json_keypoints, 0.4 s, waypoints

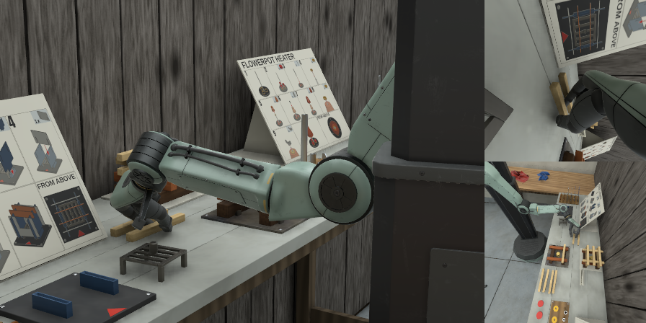R 364 606 17, 68 -21 -71, 30 95 0, 12, tips 19 34 149, 20 78 150, 8 52 90, -13 49 80. Base. Camera -994 29 488, 93 28 -23, 29 -96 0
{"arm": {"points": [283.0, 631.3, 101.8, 359.4, 591.2, 16.9, 368.9, 621.6, 17.1], "thumb": [19.2, 34.3, 148.5], "index": [20.4, 78.2, 150.5], "middle": [8.2, 52.2, 89.6], "ring": [-13.4, 48.6, 79.6]}, "base": [0.0, 0.0, 0.000]}

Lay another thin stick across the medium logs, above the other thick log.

{"arm": {"points": [283.1, 631.2, 101.6, 361.0, 596.3, 16.7, 367.2, 616.3, 16.7], "thumb": [19.3, 41.0, 148.5], "index": [21.7, 67.8, 149.8], "middle": [8.1, 52.0, 89.1], "ring": [-13.3, 48.6, 79.7]}, "base": [0.1, 0.0, 0.000]}
